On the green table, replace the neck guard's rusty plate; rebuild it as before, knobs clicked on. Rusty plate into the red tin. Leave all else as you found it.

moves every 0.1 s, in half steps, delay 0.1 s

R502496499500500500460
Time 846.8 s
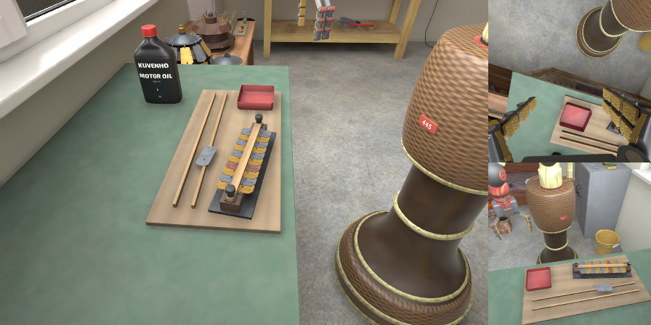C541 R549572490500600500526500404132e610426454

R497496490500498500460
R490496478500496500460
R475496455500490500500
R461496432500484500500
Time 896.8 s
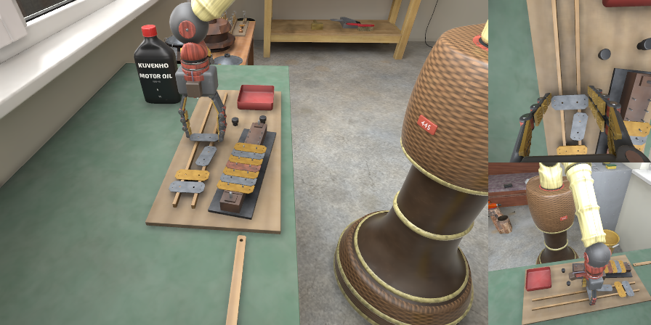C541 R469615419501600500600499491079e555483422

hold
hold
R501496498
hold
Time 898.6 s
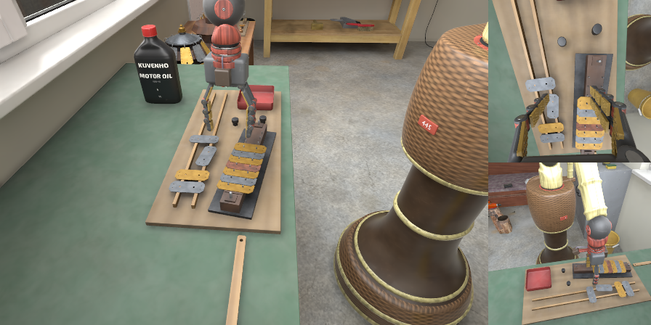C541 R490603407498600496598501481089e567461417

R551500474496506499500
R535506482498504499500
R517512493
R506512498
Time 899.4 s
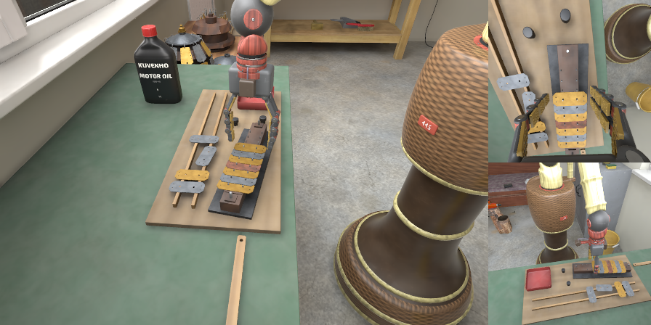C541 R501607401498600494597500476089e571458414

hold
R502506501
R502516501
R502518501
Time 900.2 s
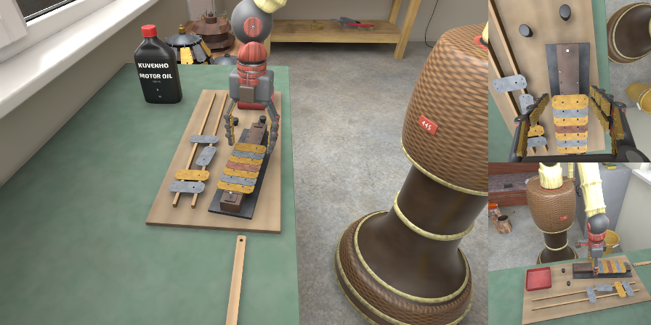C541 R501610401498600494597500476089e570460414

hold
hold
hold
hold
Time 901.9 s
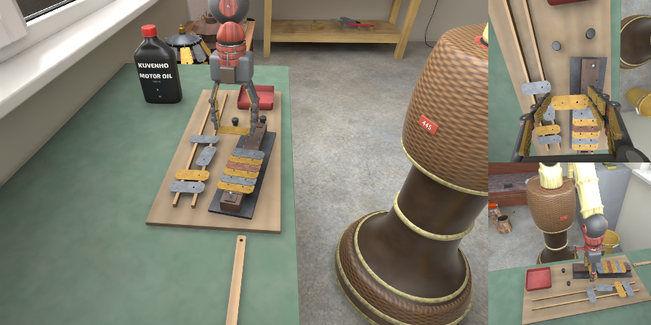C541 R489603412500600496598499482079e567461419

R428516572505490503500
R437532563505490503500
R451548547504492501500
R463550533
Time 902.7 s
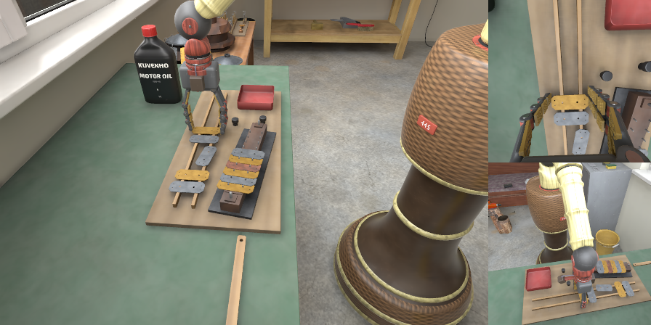C541 R470616429500600500600500491079e555483428

hold
hold
hold
hold
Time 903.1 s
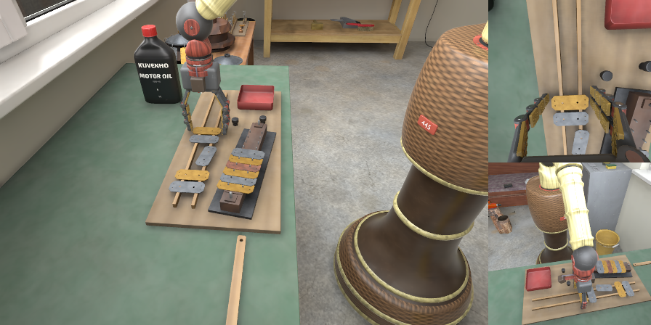C541 R470616429500600500600500491089e555483428

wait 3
R503496497
hold
hold
R504494499
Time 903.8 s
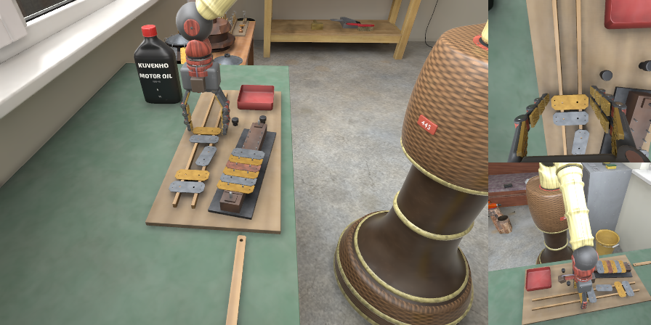C541 R470616429500600500600500491089e555483428

hold
hold
R505478496
R508458492
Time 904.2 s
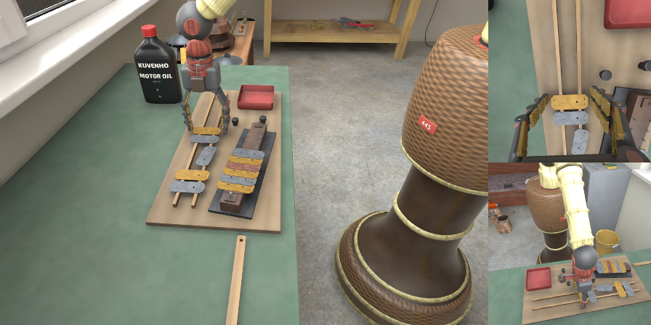C541 R470616429500600500600500491089e555483428

R522438475498502501500
R542434455498506501500
R560450432498508501500
R571474418496510499500
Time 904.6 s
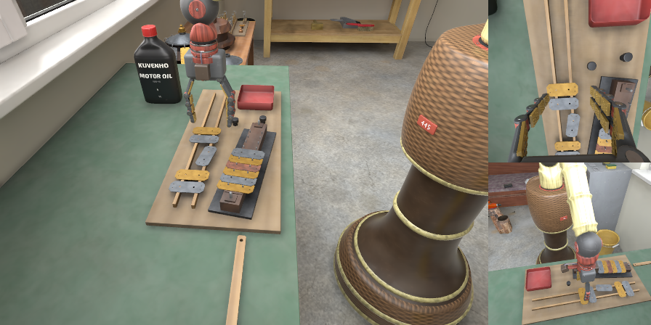C541 R476605423499600499599501488089e559473425

R577494410496512499500
R574496413496512499500
R569496419496510499500
R563496429494508500500
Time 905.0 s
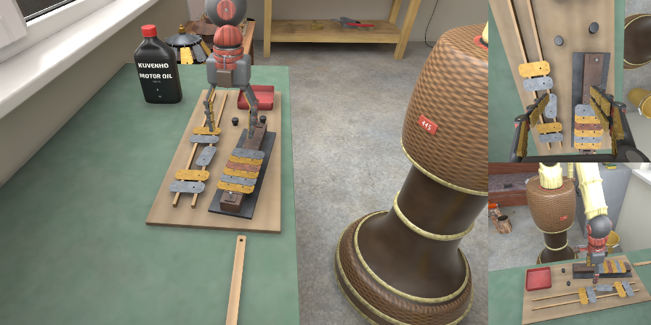C541 R491603406498600496598501480089e567462417

R550500447496506499500
R534504466498504499500
R518512483498504499500
R507514494
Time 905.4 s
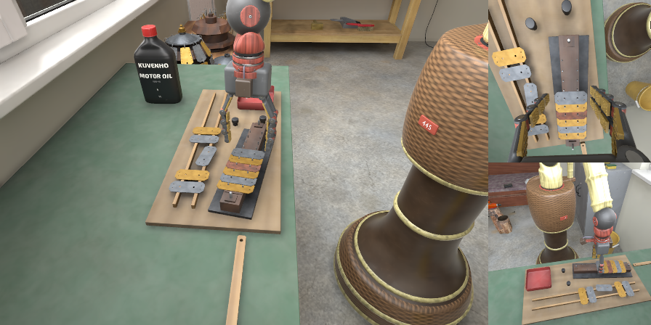C541 R500604396498600495597500476089e571458411

hold
R501500502
hold
hold
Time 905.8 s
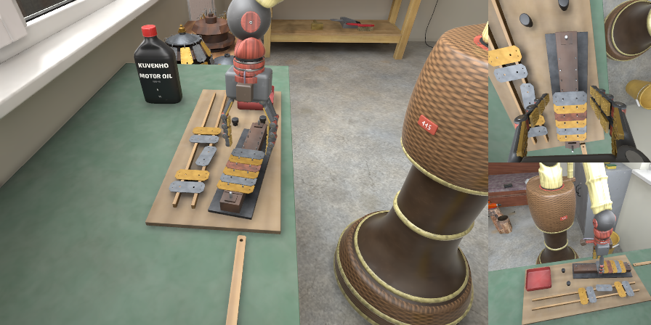C541 R500606395499600494597500475089e571459411

hold
hold
R501498502
R501498504
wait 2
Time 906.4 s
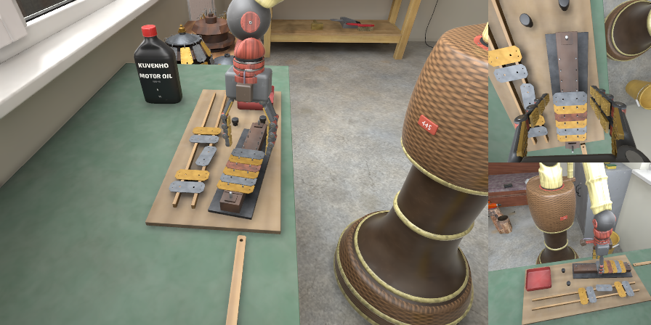C541 R500607395499600494597500476089e570459411

hold
R502506501
R502516501
R502518501
R501512502
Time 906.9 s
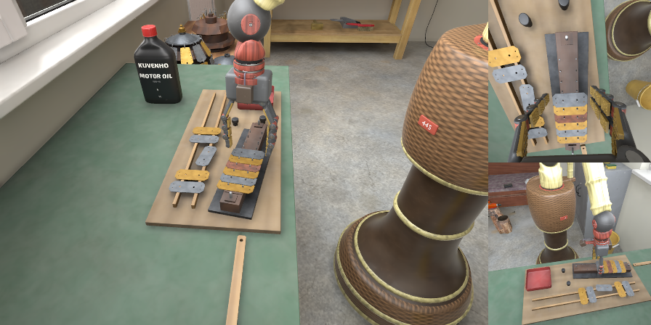C541 R500608396499600494597500475089e570460411

hold
hold
hold
R502496501500498500486
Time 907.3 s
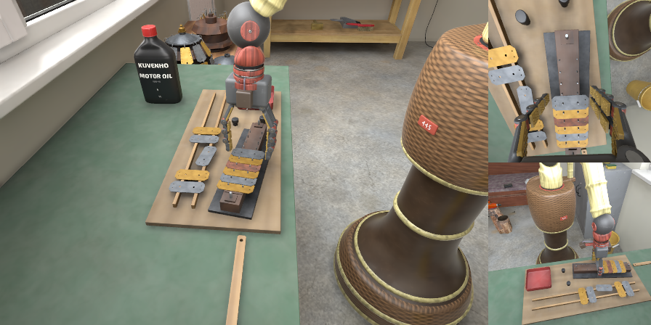C541 R500610396499600494597500476089e569461411

hold
hold
hold
hold
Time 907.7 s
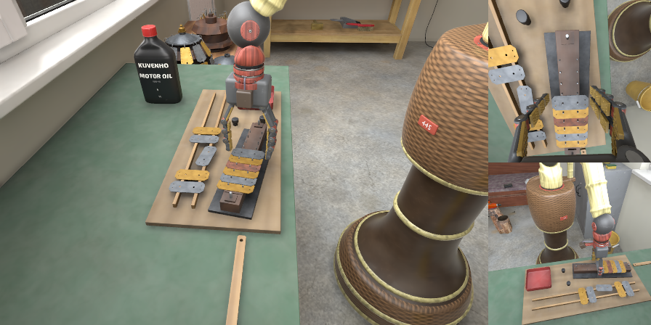C541 R500610396499600494597500476088e569461411

hold
hold
hold
hold
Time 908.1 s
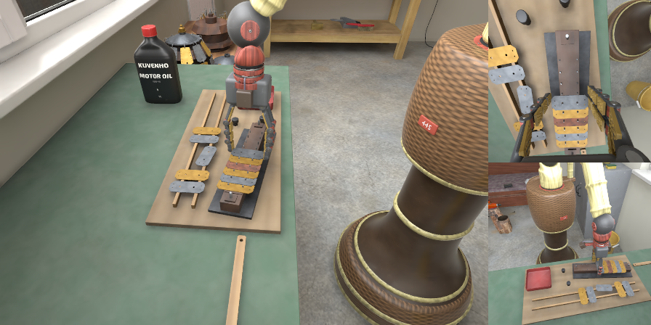C541 R500610396499600494597500476079e569461411

hold
R502480501
R499464504
R489456520
R478466541502496499500
R458480567502494499500
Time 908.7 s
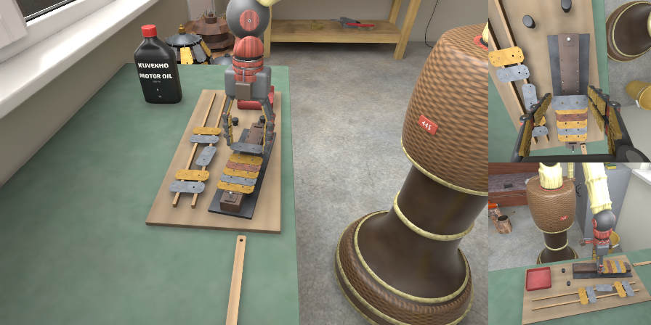C541 R499604398499600494597500476079e570458413

R447492585504492499500
R442500597504492499500
R440498599504490501500
R442496599504490501500
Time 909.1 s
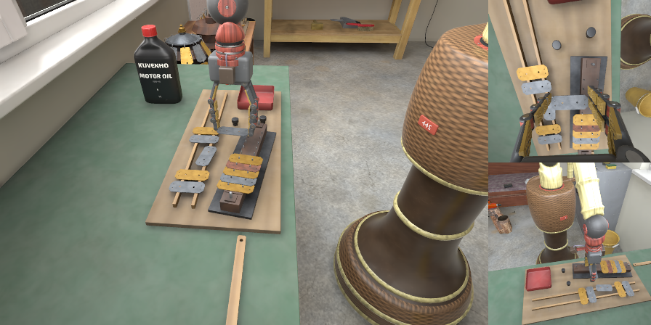C541 R489603412500600496598499481079e566462420

R443498595505490503500
R447512585505492503500
R456530574504494501500
R469546554504496501500
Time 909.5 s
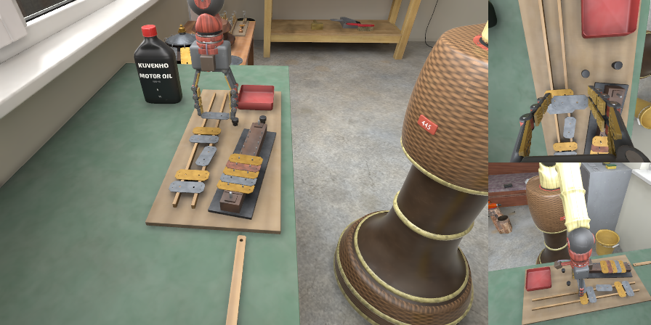C541 R477604432500600498599500488079e560471429

R480552533502496501500
R491542513
R499526502501500502510
R504510499
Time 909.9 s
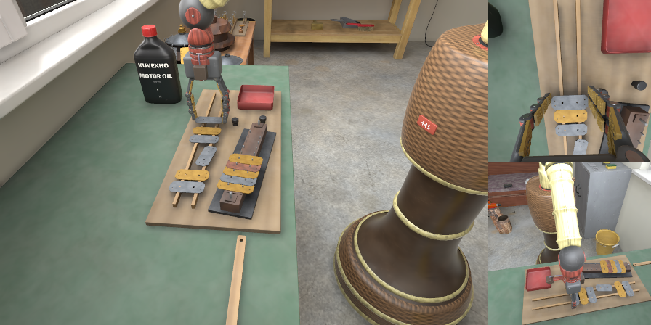C541 R471615440501600499600499491079e556483434

hold
hold
hold
hold
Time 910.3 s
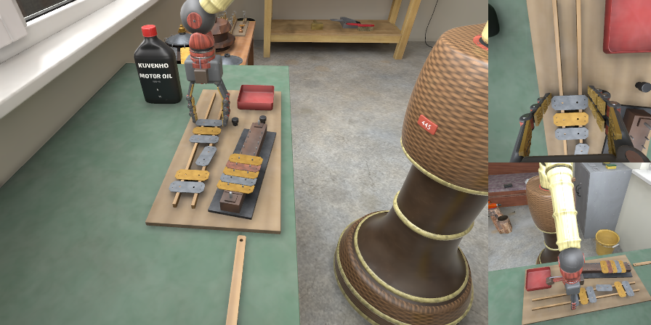C541 R471616440500600499600500490080e556483434

hold
hold
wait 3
R503496497
R503494495
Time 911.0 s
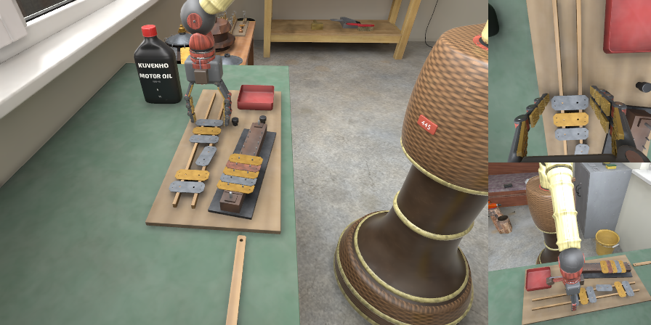C541 R471616440500600499600500490089e556483434

hold
hold
R504496499
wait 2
R503478497
